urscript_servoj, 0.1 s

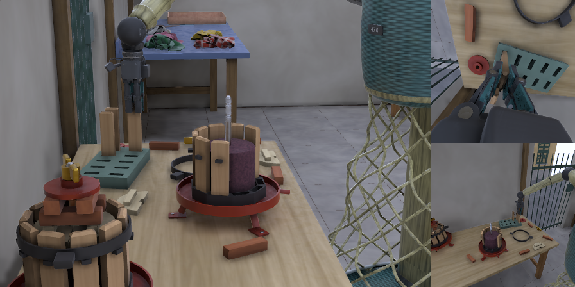R joints 111 49 44 91 -76 -60 -113, 790 -403 899, 0 0 -100, 56 83 0, 13. Torso joints 713. Base. Camera 1421 1436 1363, -42 -86 -29, -90 44 0
servoj([1.9293, 0.8609, 0.7646, 1.5937, -1.3189, -1.0479, -1.9728])
rq_move(225)
set_torso([0.713])
set_base([0.000, 0.000, 0.0000])

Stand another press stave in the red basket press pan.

servoj([1.9766, 0.8694, 0.7743, 1.6166, -1.3043, -1.0929, -1.9485])
rq_move(254)
set_base([0.000, 0.000, 0.0004])
